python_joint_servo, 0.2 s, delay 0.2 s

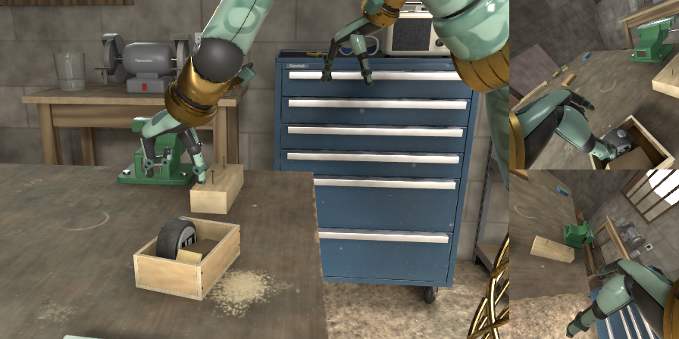R joints 139 3 60 98 99 60 -91, 412 19 250, 0 0 -100, 100 0 0, 81, tips 13 -10 103, 18 89 104, 3 90 105. L joints 155 37 -29 107 -75 7 63, 406 389 147, 13 -23 -96, -87 -50 0, 46, tips 12 1 104, 13 -80 106, 5 -37 60. Torso joints 629. Camera -152 709 352, 73 -61 -30, -64 -77 0
right.servo_j([2.433, 0.059, 1.049, 1.714, 1.735, 1.044, -1.588])
right.gripper.move(0.081)
right.move_thumb(0.013, -0.010, 0.103)
right.move_index(0.018, 0.089, 0.104)
right.move_middle(0.003, 0.090, 0.105)
left.servo_j([2.706, 0.651, -0.506, 1.876, -1.303, 0.127, 1.106])
left.gripper.move(0.046)
left.move_thumb(0.012, 0.001, 0.104)
left.move_index(0.013, -0.080, 0.106)
left.move_middle(0.005, -0.037, 0.060)
torso.move(0.629)

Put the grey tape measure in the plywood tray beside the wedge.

right.servo_j([2.430, 0.061, 1.047, 1.711, 1.734, 1.043, -1.592])
left.servo_j([2.924, 0.854, -0.407, 1.872, -1.475, -0.191, 1.108])
left.move_thumb(0.012, 0.000, 0.104)
left.move_index(0.012, -0.081, 0.105)
left.move_middle(0.005, -0.037, 0.062)
